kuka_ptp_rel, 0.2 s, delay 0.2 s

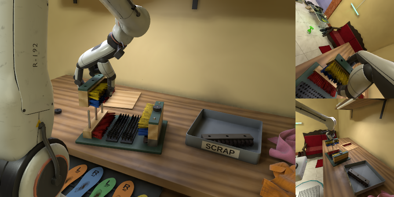R joints -3 4 112 24 76 -148, 523 171 159, 26 8 -96, -24 97 1, 61, tips 21 24 177, 34 107 178, 9 107 178, -14 60 80, -31 60 72. Torso joints 461. Base. Camera -147 -295 461, 86 35 -38, 39 -92 4

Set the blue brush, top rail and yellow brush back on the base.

PTP_REL {A1 0.00, A2 -0.10, A3 0.16, A4 0.17, A5 -0.29, A6 0.14}
GRIP(46.2)
